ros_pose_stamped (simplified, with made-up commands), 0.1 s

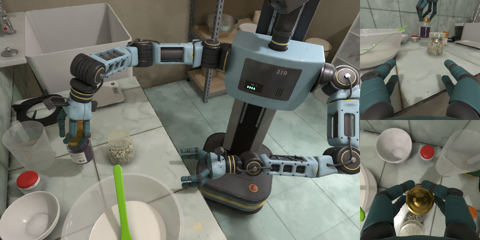R 588 -526 179, 40 -24 -88, -52 -86 0, 12, tips 18 -17 128, 19 11 126, -19 35 131, -19 -35 131. L 481 -190 53, 36 -93 -12, -93 -36 0, 94, tips 18 55 131, 19 -55 131, -19 -55 131, -19 55 131. Camera 931 -73 731, -68 -22 -70, -35 94 4
right_pose: {position: {x: 0.5882, y: -0.5265, z: 0.1785}, orientation: {x: 0.935, y: -0.261, z: 0.231, w: 0.064}}
right_gripper: {position: 0.0116}
right_thumb: {thumb_x: 0.0184, thumb_y: -0.0173, thumb_z: 0.1278}
right_index: {index_x: 0.0186, index_y: 0.0105, index_z: 0.1262}
right_middle: {middle_x: -0.0186, middle_y: 0.0349, middle_z: 0.1312}
right_ring: {ring_x: -0.0186, ring_y: -0.0352, ring_z: 0.1311}
left_pose: {position: {x: 0.4812, y: -0.1901, z: 0.0535}, orientation: {x: 0.618, y: -0.423, z: 0.547, w: 0.375}}
left_gripper: {position: 0.0940}
left_thumb: {thumb_x: 0.0185, thumb_y: 0.0552, thumb_z: 0.1309}
left_index: {index_x: 0.0186, index_y: -0.0550, index_z: 0.1314}
left_middle: {middle_x: -0.0186, middle_y: -0.0549, middle_z: 0.1314}
left_ring: {ring_x: -0.0186, ring_y: 0.0554, ring_z: 0.1310}

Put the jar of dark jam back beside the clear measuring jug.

right_pose: {position: {x: 0.5919, y: -0.5446, z: 0.1303}, orientation: {x: 0.935, y: -0.258, z: 0.234, w: 0.064}}
right_gripper: {position: 0.0015}
right_thumb: {thumb_x: 0.0184, thumb_y: -0.0123, thumb_z: 0.1258}
right_index: {index_x: 0.0186, index_y: 0.0054, index_z: 0.1236}
right_middle: {middle_x: -0.0186, middle_y: 0.0019, middle_z: 0.1212}
right_ring: {ring_x: -0.0186, ring_y: -0.0022, ring_z: 0.1211}
left_pose: {position: {x: 0.4809, y: -0.1899, z: 0.0537}, orientation: {x: 0.617, y: -0.424, z: 0.547, w: 0.374}}
left_gripper: {position: 0.0942}
left_thumb: {thumb_x: 0.0185, thumb_y: 0.0550, thumb_z: 0.1310}
left_index: {index_x: 0.0186, index_y: -0.0549, index_z: 0.1314}
left_middle: {middle_x: -0.0186, middle_y: -0.0552, middle_z: 0.1313}
left_ring: {ring_x: -0.0186, ring_y: 0.0559, ring_z: 0.1307}
